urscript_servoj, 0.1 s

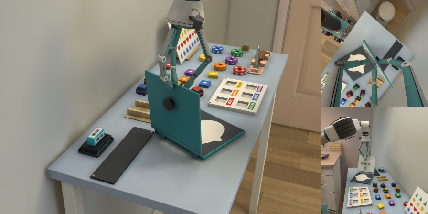R joints 123 34 -92 110 111 -87 75, 562 -37 198, 7 11 -99, 100 3 8, 26, tips 0 -23 197, 18 10 197, -13 7 196. Torso joints 252. Base. Camera 334 824 648, 26 -83 -50, -95 -30 0
servoj([2.1464, 0.5881, -1.6044, 1.9195, 1.9451, -1.5214, 1.3077])
rq_move(217)
set_thumb([0.000, -0.023, 0.197])
set_index([0.018, 0.010, 0.197])
set_middle([-0.013, 0.007, 0.196])
set_torso([0.252])
set_base([0.000, 0.000, 0.0000])

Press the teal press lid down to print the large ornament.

servoj([2.1244, 0.8455, -1.5601, 2.1362, 1.9129, -1.4167, 1.2879])
rq_move(248)
set_thumb([0.000, -0.014, 0.195])
set_index([0.008, 0.004, 0.194])
set_middle([-0.003, 0.002, 0.193])
set_base([0.000, 0.000, -0.0002])
